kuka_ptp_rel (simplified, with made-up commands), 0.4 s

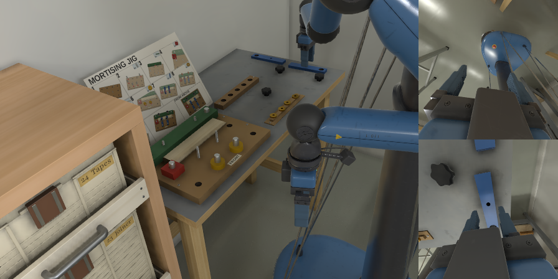R joints 81 24 66 0 -90 -59, 160 -705 840, 0 0 -100, -37 -93 0, 46. L joints 1 -51 145 0 -94 -1, 139 215 925, 0 0 -100, 0 -100 0, 94. Torso joints 756. Base. Camera 126 881 1596, 25 -77 -58, -97 -23 -11

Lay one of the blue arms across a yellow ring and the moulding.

R: PTP_REL {A1 0.18, A2 0.65, A3 -1.35, A4 -0.01, A5 0.62, A6 0.07}
L: PTP_REL {A1 -0.85, A2 -0.07, A3 0.05, A4 -0.04, A5 0.04, A6 0.84}
